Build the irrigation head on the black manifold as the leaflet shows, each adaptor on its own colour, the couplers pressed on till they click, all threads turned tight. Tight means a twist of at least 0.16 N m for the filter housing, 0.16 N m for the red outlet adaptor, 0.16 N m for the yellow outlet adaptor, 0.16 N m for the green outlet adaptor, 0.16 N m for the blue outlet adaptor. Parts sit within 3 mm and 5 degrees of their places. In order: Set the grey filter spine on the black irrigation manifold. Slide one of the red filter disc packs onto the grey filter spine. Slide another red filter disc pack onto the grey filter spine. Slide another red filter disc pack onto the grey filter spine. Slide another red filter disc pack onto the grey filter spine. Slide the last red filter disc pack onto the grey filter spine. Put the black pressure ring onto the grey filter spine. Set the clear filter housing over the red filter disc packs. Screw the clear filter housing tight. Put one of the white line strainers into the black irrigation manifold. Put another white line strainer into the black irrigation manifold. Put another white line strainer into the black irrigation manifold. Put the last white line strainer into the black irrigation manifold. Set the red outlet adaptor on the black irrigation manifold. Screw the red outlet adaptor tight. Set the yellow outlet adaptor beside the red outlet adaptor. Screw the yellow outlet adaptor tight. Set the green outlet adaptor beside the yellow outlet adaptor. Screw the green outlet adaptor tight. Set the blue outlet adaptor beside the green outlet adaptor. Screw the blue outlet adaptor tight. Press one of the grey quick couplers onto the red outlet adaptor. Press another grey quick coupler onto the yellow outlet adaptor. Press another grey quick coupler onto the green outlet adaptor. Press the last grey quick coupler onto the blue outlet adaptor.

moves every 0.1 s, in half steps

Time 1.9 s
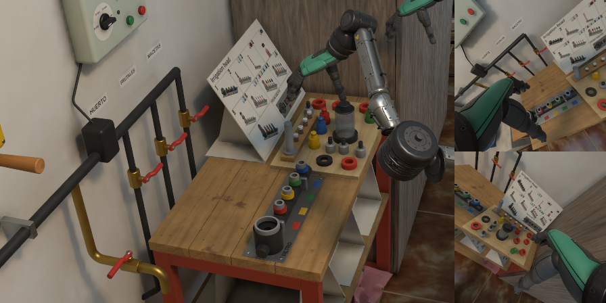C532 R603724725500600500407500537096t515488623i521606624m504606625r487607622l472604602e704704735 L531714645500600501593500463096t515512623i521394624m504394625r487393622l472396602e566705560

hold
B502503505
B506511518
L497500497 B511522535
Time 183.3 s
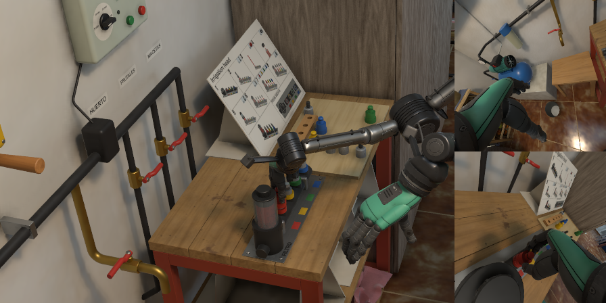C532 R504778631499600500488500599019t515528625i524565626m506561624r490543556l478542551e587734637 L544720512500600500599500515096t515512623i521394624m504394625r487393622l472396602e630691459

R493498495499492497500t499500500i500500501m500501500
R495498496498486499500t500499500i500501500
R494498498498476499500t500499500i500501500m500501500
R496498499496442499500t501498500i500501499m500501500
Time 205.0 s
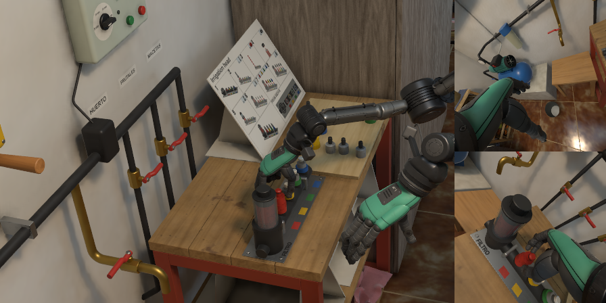C532 R503779631508600502401508493033t514523624i524570625m506571625r490541561l479539557e599740667 L544720512500600500599500515096t515512623i521394624m504394625r487393622l472396602e630690459

R499500502499388502500r500501504
R499500502499388504500
R499498502496388505500r500500502l500500501
R497498501494388504500r500499501
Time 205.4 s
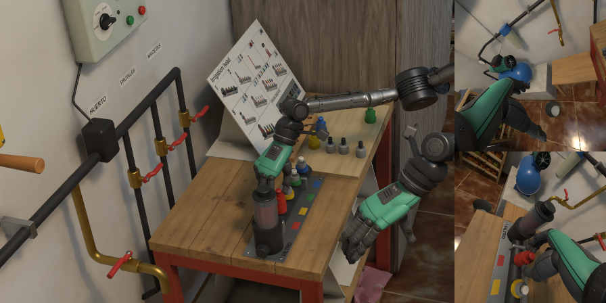C532 R503779632503600505436506423032t514523624i524570625m506570625r490541565l479539559e596734672 L544720512500600500599500515096t515512623i521394624m504394625r487393622l472396602e630690459

R497498501492392504500
R500500500492398504500r500499501
R500498500495428502500
R501498498497468501500
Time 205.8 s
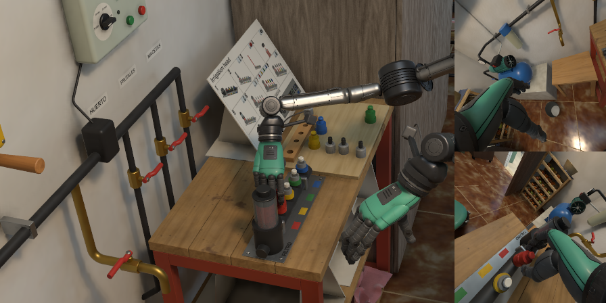C532 R503779631500600500489500401032t514523624i524570625m506570625r490540566l479539559e584723663 L543721512500600500599500515096t515512623i521394624m504394625r487393622l472396602e630690459

R502498501
hold
R501500503500500500500
R500500500
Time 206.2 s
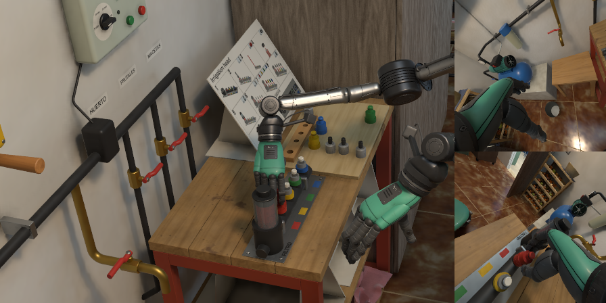C532 R503779632500600500492500400032t514523624i524570625m506570625r490540566l479539560e583722663 L544720512500600500599500515096t515512623i521394624m504394625r487393622l472396602e630690459

Rt501505500i500497500m500497500
R500498500500504500500t501506500i500492500m500491500
R501500503500508500500i500490500m500494500
R501500503500514500500t500500499i499501500m500496500
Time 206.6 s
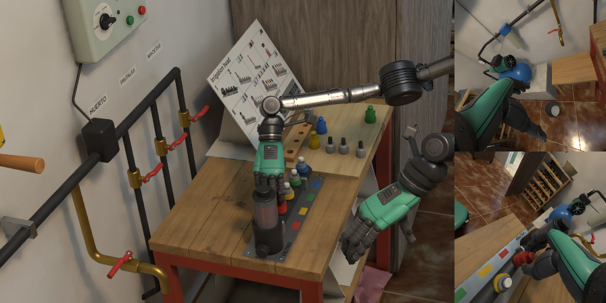C532 R503779631500600500489500401024t515526625i525566626m506565626r490540566l479539560e584723663 L544720512500600500599500515096t515512623i521394624m504394625r487393622l472396602e630690459

R501500503500526500500t501509498i499498499m500498499r500500499
R501500503498554499500t502520494i498492497m500493496r500500497l501501498
R501500503498580499500t504530490i498486496m499487494
R502500501498590499500t504528489i498485495r500500497l501500497
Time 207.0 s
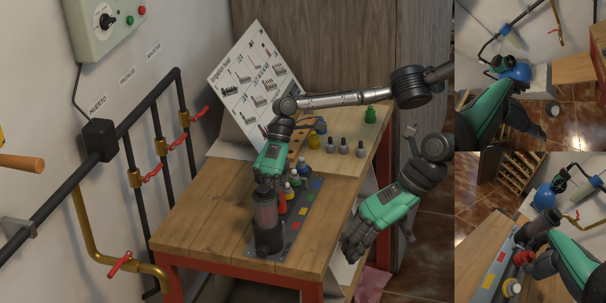C532 R503779632500600501449501414021t515530624i524567625m506565625r490540564l479540558e592731670 L544720512500600500599500515096t515512623i521394624m504394625r487393622l472396602e630690459

R501498498496592499500i497484495m500486495r500500497l500500498
R501498498496592499500r500500497l500500498
R501498498497586501500r500500497l500500498
R501498496497570501500r500500497l501501498
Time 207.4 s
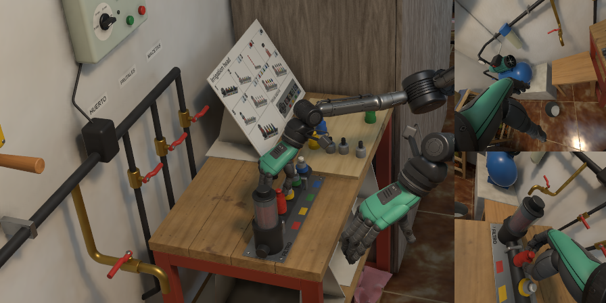C532 R503779632500600500408500461021t515529624i524566625m506564625r490540560l479540555e601738675 L544720512500600500599500515096t515512623i521394624m504394625r487393622l472396602e630690459

R501498496498556499500
R499498496499548497500t504528490r500501497l500501498
R499498496499546497500
R499498497500546500500
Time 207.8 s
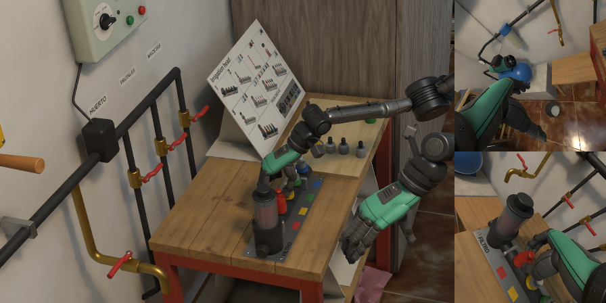C532 R503779632500600500400500495021t514529624i524566625m506564625r491541557l479541553e603741671 L544720512500600500599500515096t515512623i521394624m504394625r487393622l472396602e630690459

R499498496500548500500r499501499l500501498
R501498498501548498500e491506471
R501498498499548497500
R499500497499546497500t506529489r500502499
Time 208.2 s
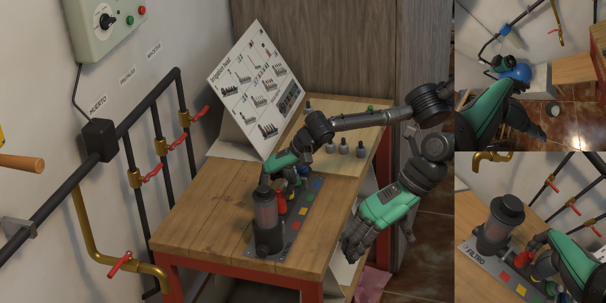C532 R504779632500600500404500528021t513529624i524565625m506564625r490542557l478542551e602743665 L544720512500600500599500515096t515512623i521394624m504394625r487393622l472396602e630690459

R499500497499546497500
R499500497501546498500
R499500497501548498500
R499500497499548497500
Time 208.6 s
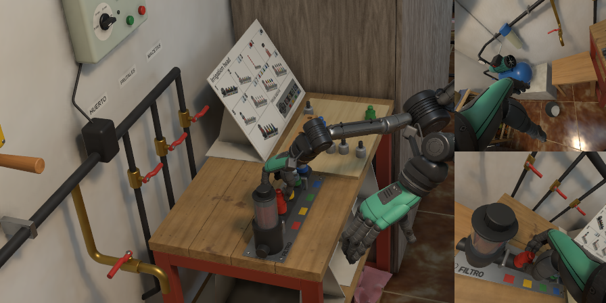C532 R504779632499600500419500558021t513529624i524565625m507564625r490543556l478542551e599744658 L544720512500600500599500515096t515512623i521394624m504394625r487393622l472396602e630690459

R499500497499548497500
R501500498499548497500
R501500498501544498500t510529489i498487496m499487494
R501500498501532498500
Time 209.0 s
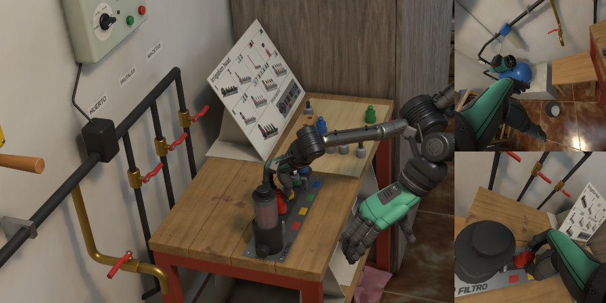C532 R504779631499600500441499580020t510529624i524565625m507564625r490543556l478542551e595742649 L544720512500600500599500515096t515512623i521394624m504394625r487393622l472396602e630690459

R499498497501522498500
R501498498499518497500
R501498498499516497500t513529489
R501498498499516497500
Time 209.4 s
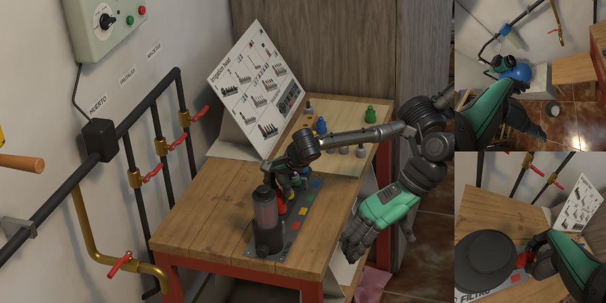C532 R504779631500600500451500587019t510530624i524565625m507564625r490543556l478542551e593741646 L544720512500600500599500515096t515512623i521394624m504394625r487393622l472396602e630690459

R499496497501516498500
R499496497500516500500t515528489i497487495
R501496498500518500500
R501496498498518499500
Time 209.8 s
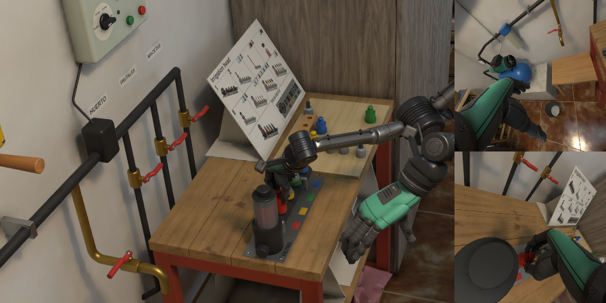C532 R504779631500600500461500592019t510530624i524565625m507564625r490543556l478542551e592739643 L544720512500600500599500515096t515512623i521394624m504394625r487393622l472396602e630690459

R499496497499516497500t516528489
R499496497501516498500
R500498500500496500500
R500498500499490502500t517529489i497486496
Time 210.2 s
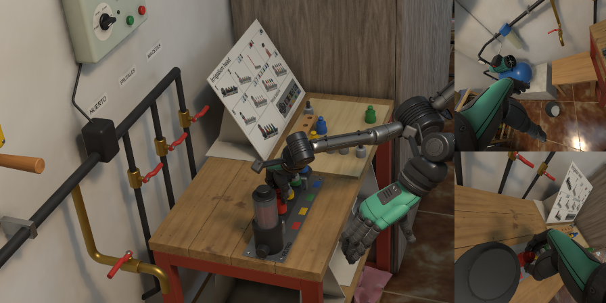C532 R504779631500600500463500593019t511530624i524565624m507563624r490543556l478542551e591738641 L544720512500600500599500515096t515512623i521394624m504394625r487393622l472396602e630690459

hold
hold
hold
R499498497499516497500
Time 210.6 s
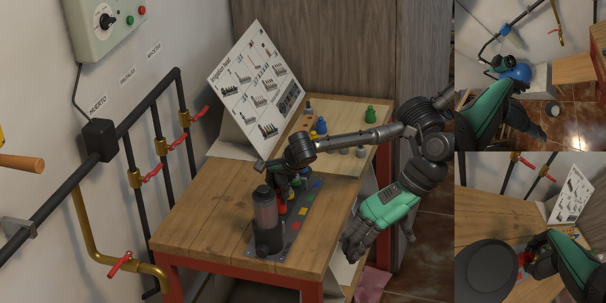C532 R504779631499600500463500593019t512530624i524565625m507563624r490543556l478542551e592739642 L544720512500600500599500515096t515512623i521394624m504394625r487393622l472396602e630690459

R497496497499530497500t516529488
R497496497499524497500
hold
hold
R497494497500502500500t513522492i498489496m499490496
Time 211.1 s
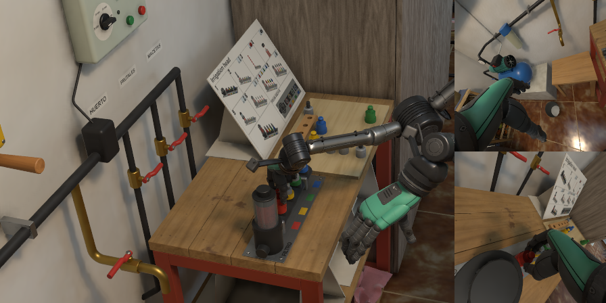C532 R504779631500600500475500597019t512530624i524565625m507563624r490543556l478542551e589736639 L544720512500600500599500515096t515512623i521394624m504394625r487393622l472396602e630690459

Rt505508498i499496499m500497499
Rt500499500i500501500m500501500
R499492497i500501500m500501500
R499480497t501499500i500502500m500501500
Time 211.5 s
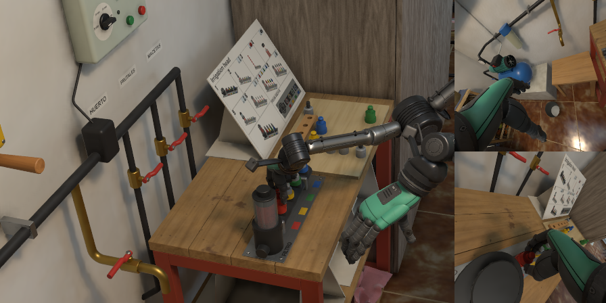C532 R504779631500600500476500597024t510528624i524567625m506566625r490543556l478542551e589736638 L544720512500600500599500515096t515512623i521394624m504394625r487393622l472396602e630690459

R500466500t502499500i500502500m500501499
R503446503t502494500i500505500m500504499r500499501l500499501
R506434513501496498500t502492500i500506500m500507500r500499502
R516426539500478500500t502494500i499504500r500498506l501498505
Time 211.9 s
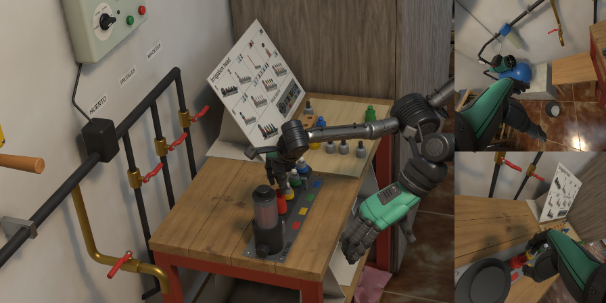C532 R504769632500600500475500597033t512523624i524572625m506570625r490542557l478541551e588735640 L544720512500600500599500515096t515512623i521394624m504394625r487393622l472396602e630690459

R526434571500456500500t502498500r500499504l500499504
R539462596501434498500r500497504l500499503e557540622
R543488608503422499500r500498504l501498503e580536636
R545506613502420501500t501500500l501499503e597526635
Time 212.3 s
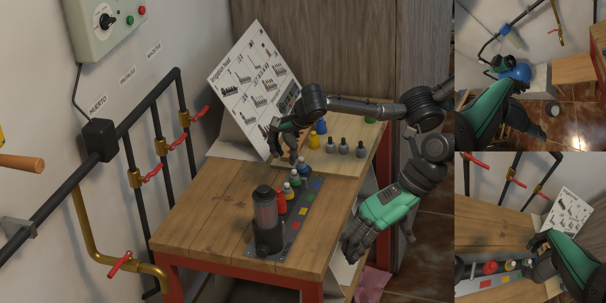C532 R511760649501600500438501578038t514521624i523573625m506573625r490539562l478539556e598742662 L544721512500600500599500515096t515512623i521394624m504394625r487393622l472396602e630690459

R543512613500424500500
R543514613500436500500r500501501
R541514612499450502500r500501501l500500501
R541514612499466502500r500501501
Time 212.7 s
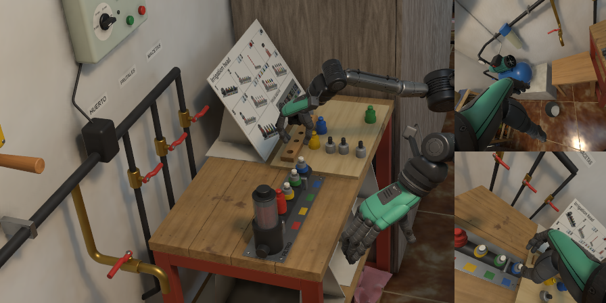C532 R518762669501600500411501545038t515521624i523573625m506573625r490540565l479539558e618742684 L544720512500600500599500515096t515512623i521394624m504394625r487393622l472396602e630690459

R543514614500480500500l500500501
R543514614r500500501
R541516612500502500500
R540522609500506500500
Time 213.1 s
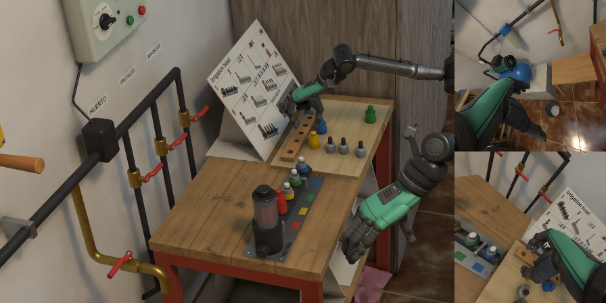C532 R528765696501600500406501534038t515521624i523573625m506573625r490540566l479539559e632738694 L544720512500600500599500515096t515512623i521394624m504394625r487393622l472396602e630690459

R538528604
R530540583500498500500
R521548556502494501500
R512544527
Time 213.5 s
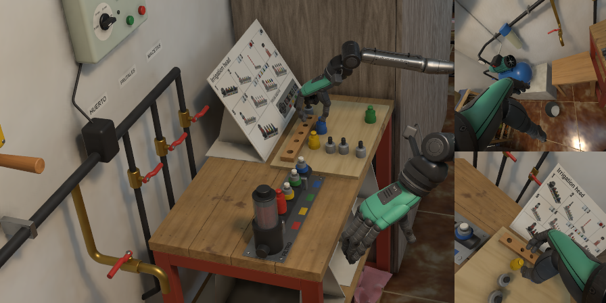C532 R535773713500600499406501533038t515521624i523573625m506573625r490540566l479539559e640737696 L544720512500600500599500515096t515512623i521394624m504394625r487393622l472396602e630690459

R503534510
R500518500
R500506500500500500500
R500500500
hold
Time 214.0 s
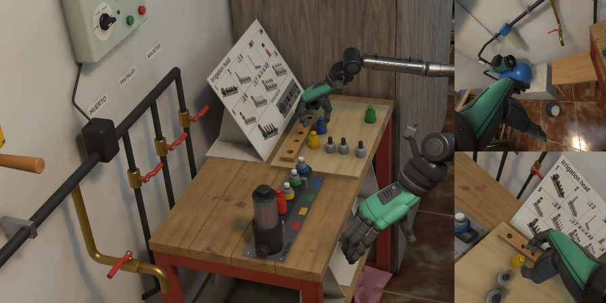C532 R535778714500600500405500532038t515521624i523573625m506573625r490540566l479539559e641738696 L544720512500600500599500515096t515512623i521394624m504394625r487393622l472396602e630690459

R500502500
R500516500
R499532502
R499546502
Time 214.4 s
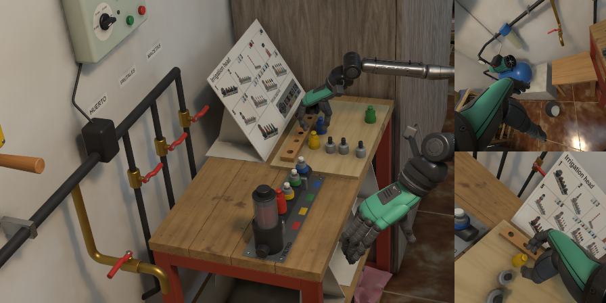C532 R535782714500600500405500532038t515521624i523573625m506573625r490540566l479539559e641738695 L544720512500600500599500515096t515512623i521394624m504394625r487393622l472396602e630690459

R497548501
R498540499
R501526498
R502512501
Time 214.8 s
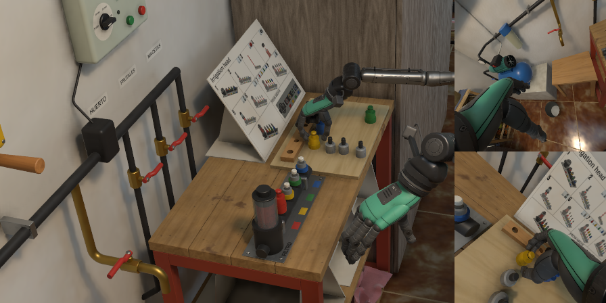C532 R535790714500600500405500532038t515521624i523573625m506573625r490540566l479539559e641740693 L544720512500600500599500515096t515512623i521394624m504394625r487393622l472396602e630690459

hold
R500500500
hold
Rt500502500i500498500m500498500
Rt500508500i500492500m500492500
R500500500t500511500i500489500m500489500
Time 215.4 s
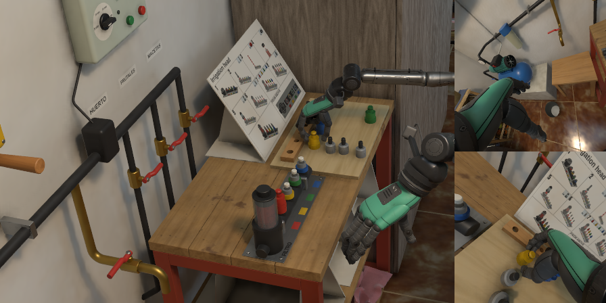C532 R535790714500600500405500532033t515523624i523571625m506571625r490540566l479539559e641741693 L544720512500600500599500515096t515512623i521394624m504394625r487393622l472396602e630690459

Rt500510500i500490500m500490500
Rt500503499i500499499m500499499r500500499
Rt501512496i499497498m500497497r500500497l501501498
Rt502519493i499494497m499494496
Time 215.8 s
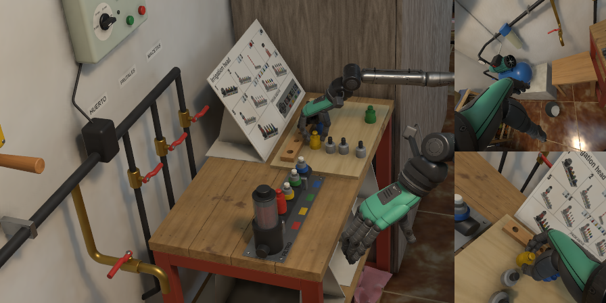C532 R535790714500600500405500532024t515527624i524566625m506566625r490540565l479539559e641741693 L544720512500600500599500515096t515512623i521394624m504394625r487393622l472396602e630690459

Rt502518495r500500497l501501497
R500498500i499490498m500491497r500500497
R500490500r500500497l500500498
R500478500m500491497r500500497l500500498
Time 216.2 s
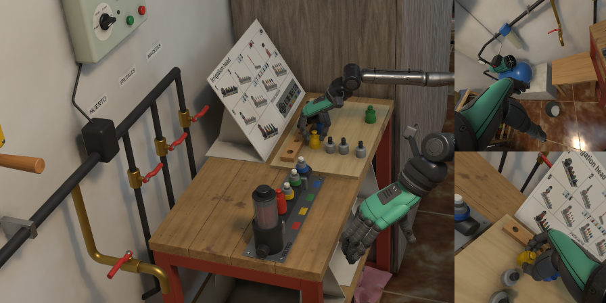C532 R535790714500600500405500532022t515529624i524566625m506566624r490540562l479540556e641740693 L544720512500600500599500515096t515512623i521394624m504394625r487393622l472396602e630690459

R501462498t502517495r500500497l500500498
R500448494500496500500
R495436479500484500500r500501497l500501498
R487434464500468500500
